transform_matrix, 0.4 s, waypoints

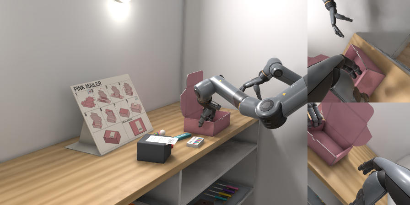R 539 -251 969, 4 -1 -100, 99 13 4, 96, tips 17 -13 122, 29 106 123, 6 107 125, -18 106 121. L 639 89 913, 34 -10 -94, 7 99 -8, 50, tips 17 -13 124, 27 -80 125, 6 -80 125, -16 -81 121. Base. Camera -73 1748 1406, 50 -84 -22, -86 -52 2
right matrix: -0.134 0.990 0.036 0.539 0.991 0.134 -0.007 -0.251 -0.011 0.035 -0.999 0.969; gripper: 0.096; thumb: 0.017 -0.013 0.122; index: 0.029 0.106 0.123; middle: 0.006 0.107 0.125; ring: -0.018 0.106 0.121
left matrix: -0.938 0.070 0.339 0.639 0.038 0.994 -0.100 0.089 -0.344 -0.081 -0.935 0.913; gripper: 0.050; thumb: 0.017 -0.013 0.124; index: 0.027 -0.080 0.125; middle: 0.006 -0.080 0.125; ring: -0.016 -0.081 0.121
base: 0.000 0.000 0.000

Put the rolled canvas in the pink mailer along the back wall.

right matrix: -0.134 0.990 0.037 0.538 0.991 0.134 -0.007 -0.251 -0.011 0.036 -0.999 0.969; index: 0.029 0.105 0.124; ring: -0.018 0.107 0.121
left matrix: -0.939 -0.153 0.309 0.625 -0.179 0.982 -0.060 0.112 -0.295 -0.112 -0.949 0.962; gripper: 0.051; thumb: 0.017 -0.014 0.124; index: 0.027 -0.079 0.125; middle: 0.006 -0.081 0.125
